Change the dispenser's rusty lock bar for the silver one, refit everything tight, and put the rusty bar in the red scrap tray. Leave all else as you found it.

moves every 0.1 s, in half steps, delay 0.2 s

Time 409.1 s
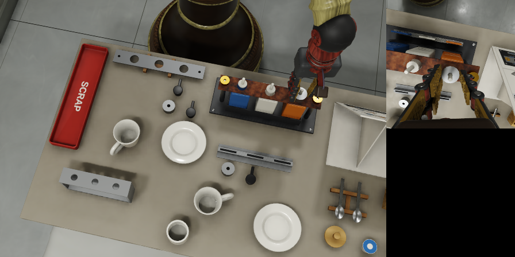C570 R576768375500600500600500506033e547633453

hold
hold
R500494502500506500500
R500494502500530500500
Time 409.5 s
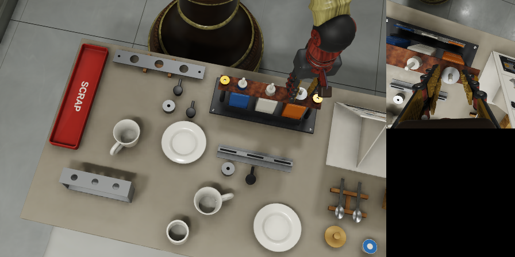C570 R576768376500600500599500512042e547633453

R500496502500560500500
R500498502500588500500
R500496502500606500500
R500496502498614500500
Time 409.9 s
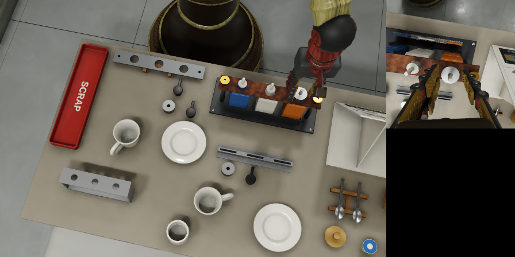C570 R576768376500600500600500491043e547633453

R499496504498616500500
R499498504500616500500
R500496502500614500500
R498498502500614500500
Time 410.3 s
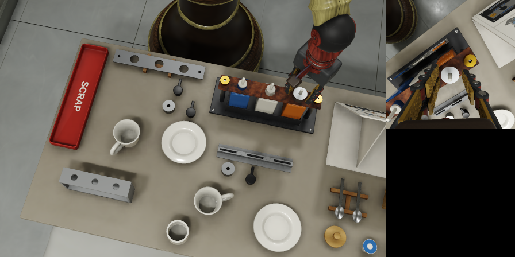C570 R576768376500600500555499417043e547633453

R497496504500616500500
R497496504500616500500
R499496504500616500500
R499498504500616500500
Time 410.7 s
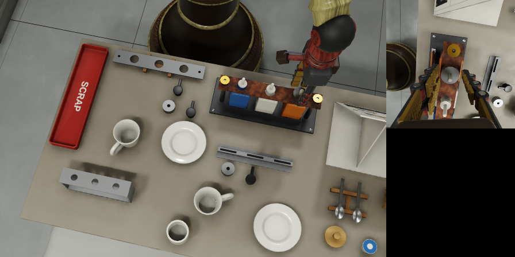C570 R576769375500600500486500401043e547634453

R499498504500614498500
R499496504500614498500
R499496504500616500500
R499496504500616500500
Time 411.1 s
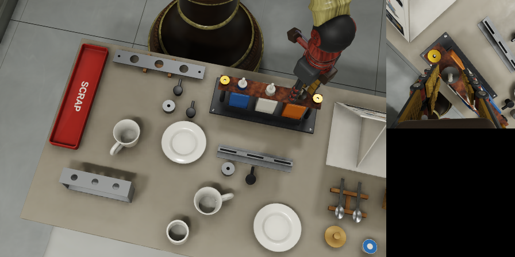C570 R576769376500600500412500452043e546634453

R499496504500616500500
R499496504500616500500
R500496502500614500500
R500496502500614500500
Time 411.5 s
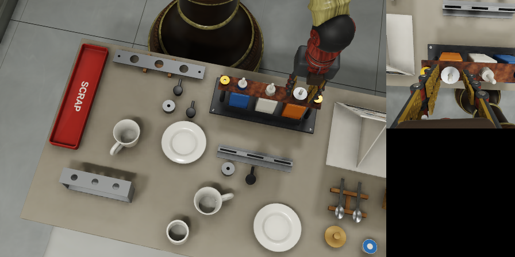C570 R576769376500600500403500523043e546634453

R499496504500616500500
R501498504500616500500
R501498504498616500500
R502496502498614500500
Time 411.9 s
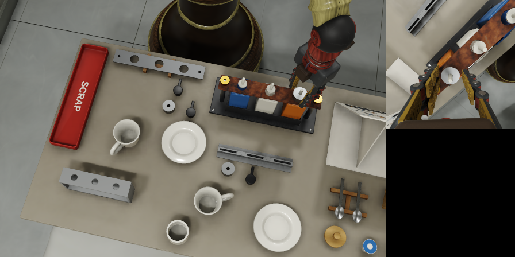C570 R576769376500600500451500587043e547634453

R499496504500610500500
R500496502500590500500
R500496502500564500485
R500496502498534500500
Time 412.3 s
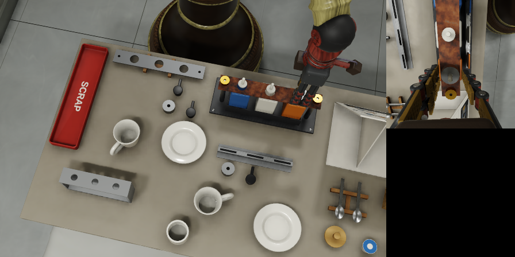C570 R576769376500600500530500595043e547634453

R499496504
hold
hold
hold
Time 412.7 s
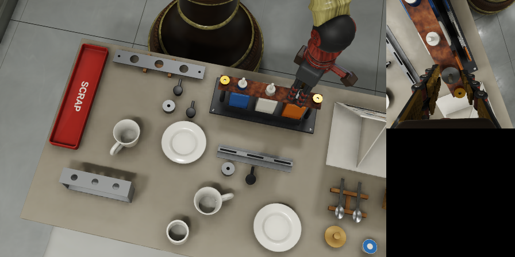C570 R576769376500600500557500582034e547634454

hold
hold
hold
hold
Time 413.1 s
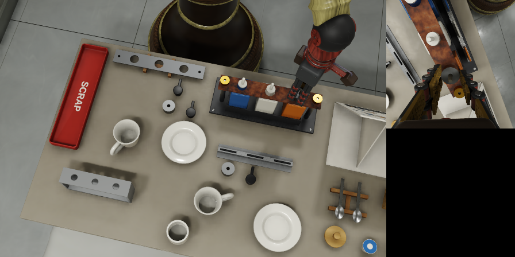C570 R576769376500600500557500582034e547634454

R500496502500470500500
R500496502500438500500
R499496504500410500500
R499496504500394500500
R500496502500386500500
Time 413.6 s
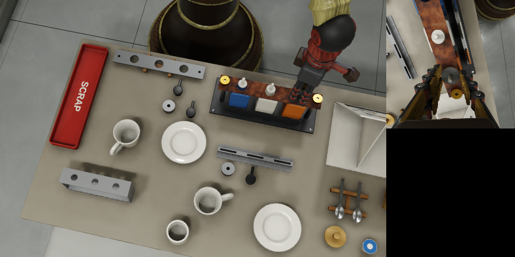C570 R576769376500600500539500592033e547634454

R500496502500384500500
R499496504500384500500
R499496504500386500500
R499496504500386500500
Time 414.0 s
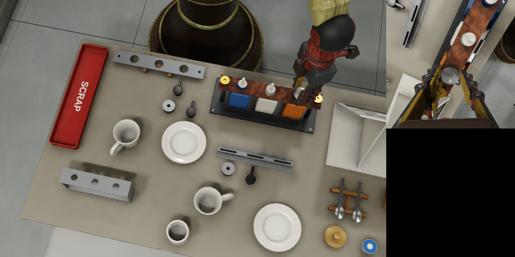C570 R576769376500600500452500588033e546634454

R499496504500384500500
R499496504500384502500
R499496504500384502500
R499496504500384500500
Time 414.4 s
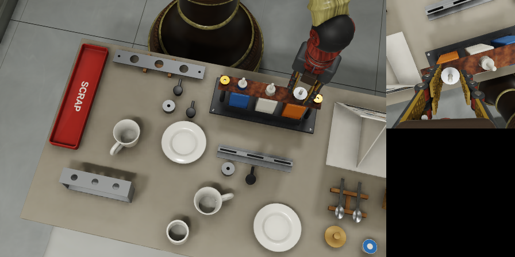C570 R576769376500600500403501525033e546634454

R500496502500384500500
R500496502500384500500
R500496502500384500500
R500496502500384500500
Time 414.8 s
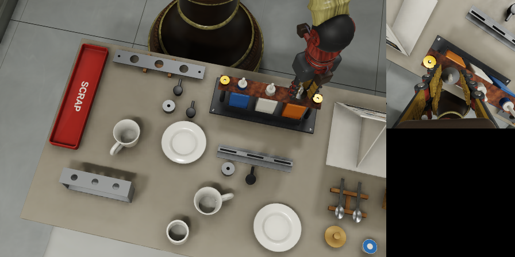C570 R576769376500600500417500445033e546634454

R499496504500386500500
R499496504498386500500
R501496504498384500500
R501496504500384502500
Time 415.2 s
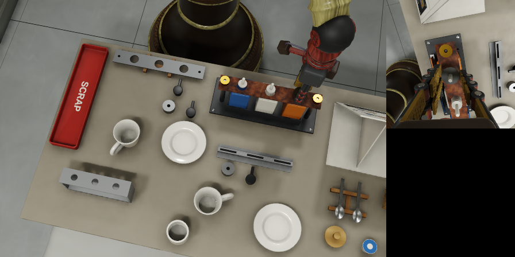C570 R576768375500600500474501403033e546634453

R499496504500384502500
R499496504500384500500
R499496504500384500500
R499496504500384500500
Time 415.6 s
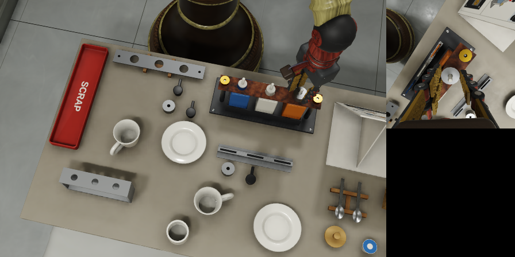C570 R576768376500600500554500416033e547634454

R499496504500388500500
R499496504500410500500
R500496502500436500510
R500496502500466498509
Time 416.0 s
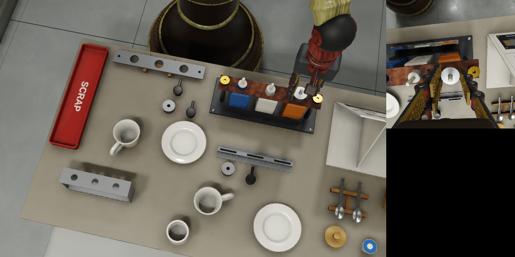C570 R576768376500600500598500482033e547634454

Re505496485
hold
hold
hold
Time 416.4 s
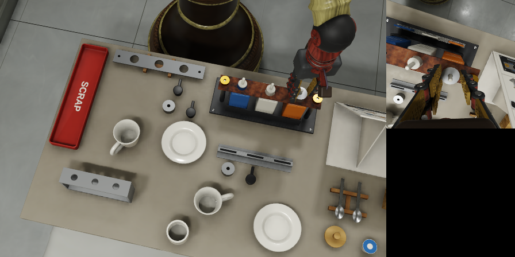C570 R576768376500600500599500512035e547634453

R499494504498506500500
R499496504500530500500
R500496502500560500500
R500498502500588500500
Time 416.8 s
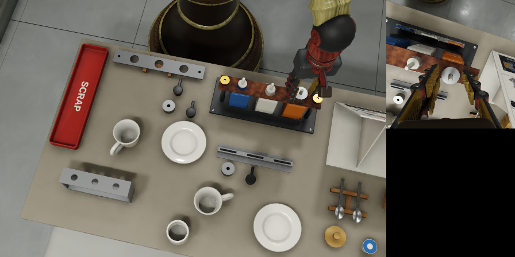C570 R576768376500600500600500508043e547633453

R500496502500606500500
R500496502500614500500
R500496502500616500500
R500496502500614500500
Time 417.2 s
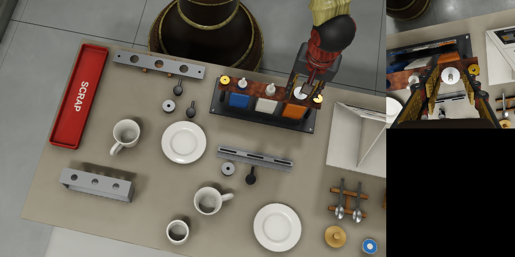C570 R576768376500600500589500455043e547633453

R500496502500614500500
R498496502500616500500
R497496504500616500500
R497496504500616500500
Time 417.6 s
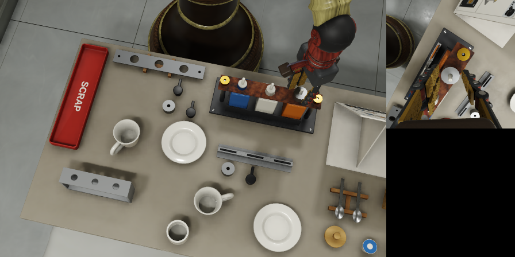C570 R576768375500600500527500404043e547633453

R499496504500616500500
R499498504500616500500
R499496504500614500500
R499496504500614500500
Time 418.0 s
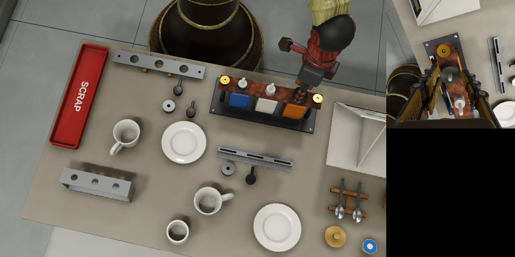C570 R576768376500600500447500415043e546633453

R499496504500616500500
R499498504500616500500
R499496504500614500500
R499496504500614500500
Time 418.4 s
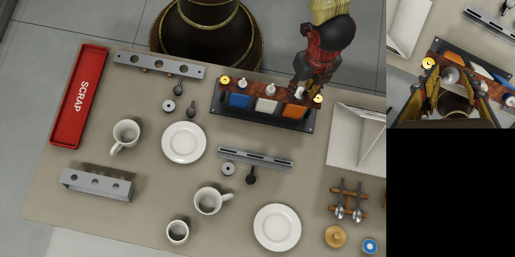C570 R576768376500600500402500482043e547633453

R499496504500616500500
R499496504500616500500
R502496502498616500500
R502496502498616500500
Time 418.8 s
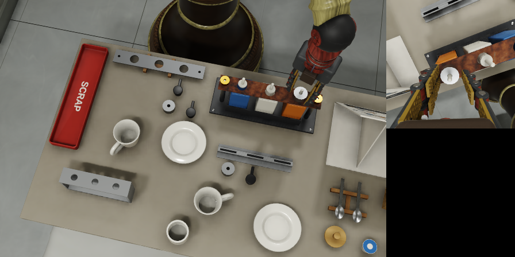C570 R576768376500600500427500568043e547633453

R501498504500616498500
R499496504500614498500
R499496504500610500500
R500496502500590500500
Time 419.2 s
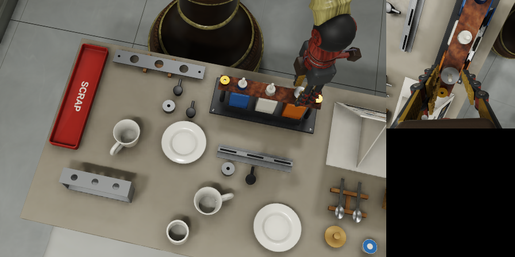C570 R576768376500600500501500600043e546634453

R500498502500564500500
R500496502500534500500
R499496504
hold
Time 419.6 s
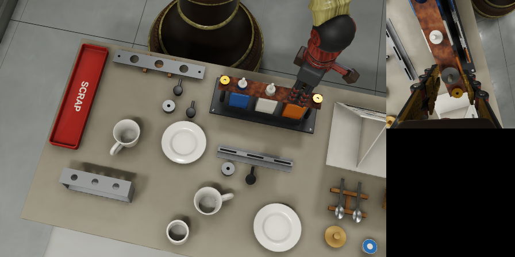C570 R576769376500600500556500583043e547634453

R499496504498500500485
Re507502485
hold
hold
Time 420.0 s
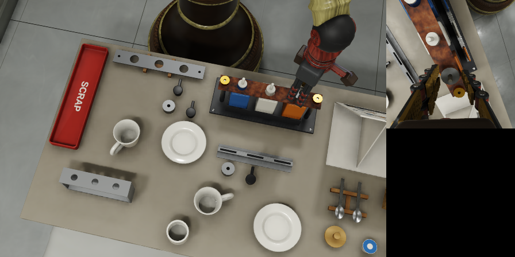C570 R576768376500600500557500582043e546633454

hold
hold
hold
hold
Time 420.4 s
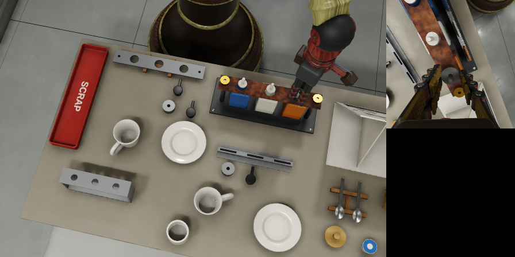C570 R576769376500600500558500582034e547633453

hold
hold
R499496504500470500500
R499496504500436500500
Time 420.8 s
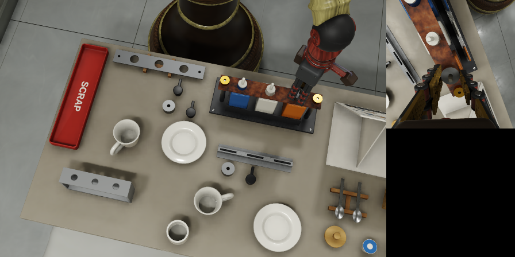C570 R576769376500600500557500582033e547633453

R499496504500408500500
R499496504500394502500
R499494504500386502500
R499494504500386500500
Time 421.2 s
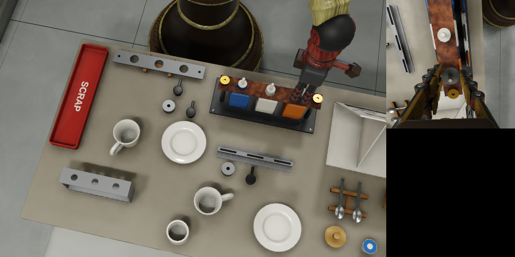C570 R576768376500600500522500598033e547633453

R499494504500384500500
R499494504500384500500
R499494504500384500500
R500494502500386500500
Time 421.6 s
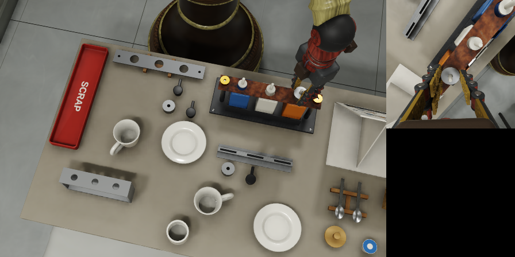C570 R576768376500600500444500583033e547633453

R500494502500384500500
R500494502500384500500
R500494502500384500500
R499494504500384500500
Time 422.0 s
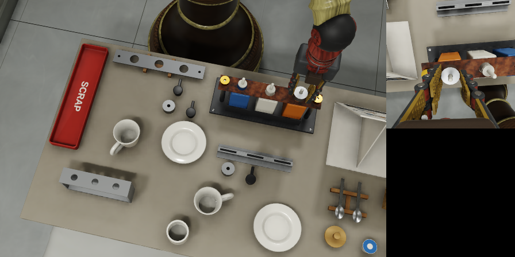C570 R576768376500600500401500514033e547633453

R499494504500384500500
R499494504500386500500
R499494504500386500500
R499494504500384500500
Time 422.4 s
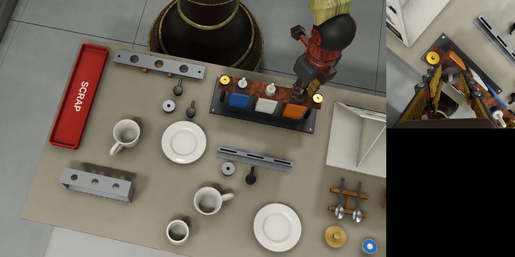C570 R576768376500600500430500429033e547633454

R499494504500384500500
R499492504500384500500
R499492504500384500500
R499492504500384500500
